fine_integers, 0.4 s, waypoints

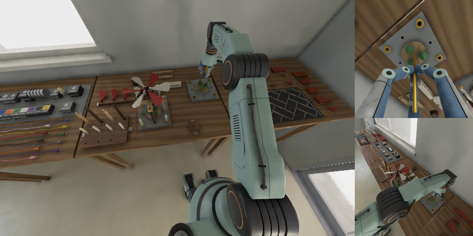R 652 -77 148, 0 0 -100, -42 91 0, 3, tips 0 -8 146, 9 6 145, -8 6 146. Base. Camera 41 200 673, 51 -7 -86, -15 -99 0
65236,-7661,14812,-6704,30657,7,316,0,-818,14565,878,553,14524,-845,568,14595,0,0,0

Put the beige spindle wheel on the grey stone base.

65240,-7655,14789,-6705,30661,8,1808,0,-1727,14568,1461,822,14609,-1415,835,14676,3,1,1
